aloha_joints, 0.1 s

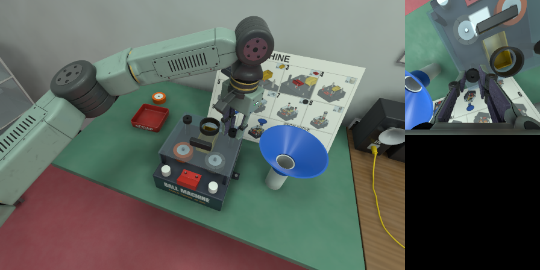R joints 28 106 79 66 80 106 132, 510 -538 144, 0 0 -100, 75 66 0, 25. Torso joints 543. Base. Camera 131 -409 556, 66 -7 -75, -8 -100 3
[0.488, 1.842, 1.380, 1.143, 1.393, 1.852, 2.311, 0.21, 0.543, 0.000, 0.000, 0.000]

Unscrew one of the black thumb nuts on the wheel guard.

[0.482, 1.859, 1.406, 1.145, 1.367, 1.834, 1.783, 0.00, 0.543, 0.000, 0.000, 0.000]
